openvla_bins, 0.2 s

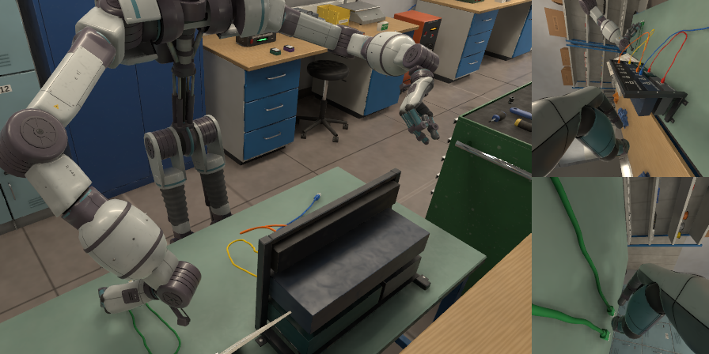R -395 308 1147, -44 6 90, -88 19 -44, 13, tips 21 35 153, 23 81 155, 9 54 93. L 476 -120 1246, 44 89 -12, 77 -30 57, 13, tips 21 -35 153, 23 -81 155, 8 -54 93. Base. Camera 1710, 4 -82 -57

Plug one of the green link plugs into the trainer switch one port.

128 135 132 128 128 128 27 128 128 128 128 128 128 128 128 128 128 128 128 128 128 128 27 128 128 128 128 128 128 128 128 128 128 128 128
